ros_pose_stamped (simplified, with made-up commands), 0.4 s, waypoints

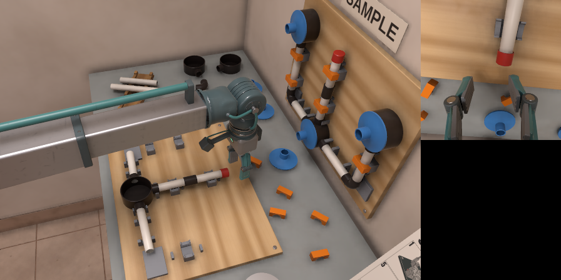R 935 115 924, 0 0 -100, -15 99 0, 50. Base. Camera 682 -455 1662, 20 66 -72, 96 -28 1
pose: {position: {x: 0.9348, y: 0.1145, z: 0.9237}, orientation: {x: -0.077, y: 0.997, z: 0.000, w: 0.001}}
gripper: {position: 0.0500}
base: {forward: 0.0000, left: 0.0000, turn_left: 0.000}

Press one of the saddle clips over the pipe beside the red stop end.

pose: {position: {x: 1.0406, y: 0.0471, z: 0.9057}, orientation: {x: -0.336, y: 0.942, z: 0.001, w: 0.000}}
gripper: {position: 0.0521}
